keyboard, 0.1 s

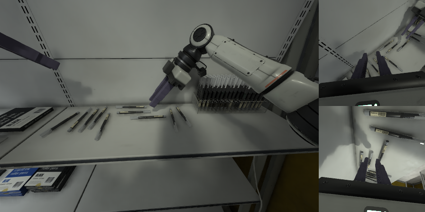R -25 204 377, -58 81 6, 9 14 -99, 24. L -318 53 329, 38 67 63, 86 0 -52, 30. Base. Head 13 31. Camera 1366, 0 51 86, 100 0 0

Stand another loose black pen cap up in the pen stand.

R> a3 f4 k2 j1
